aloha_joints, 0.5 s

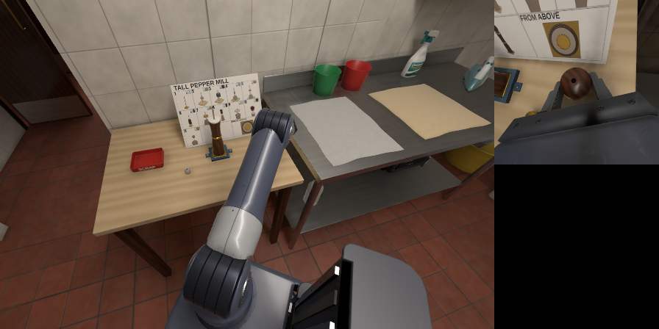R joints 90 76 44 55 49 85, 192 -701 39, 61 -35 -71, -50 -87 0, 53. Torso joints 522. Camera -33 78 745, 23 -62 -75, -93 -35 0
[1.578, 1.327, 0.775, 0.962, 0.850, 1.490, 0.48, 0.522]

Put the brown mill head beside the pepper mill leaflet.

[1.579, 1.351, 0.766, 0.979, 0.839, 1.468, 0.67, 0.522]
